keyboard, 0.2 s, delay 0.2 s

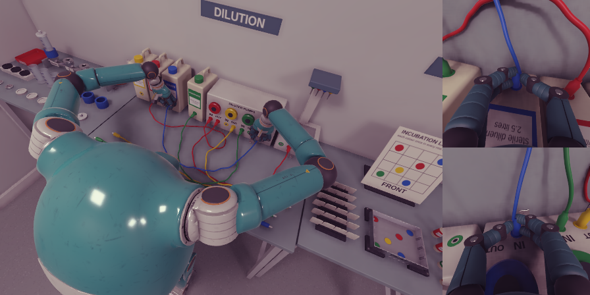R 232 731 684, -1 96 26, -91 -12 39, 3, tips 0 -12 143, 12 4 146, -12 12 145. L -210 731 878, 22 96 20, -92 13 38, 3, tips 0 13 143, 12 -2 145, -12 -12 145. Base. Camera 784, 6 76 64, 100 -8 0

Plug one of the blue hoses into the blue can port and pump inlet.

R> a1 r2 s4 z25 thumb 0 -2 1 index 0 4 0 middle 0 2 0 L> a1 r2 s3 z25 thumb 0 2 1 index 0 -3 0 middle 0 -2 0
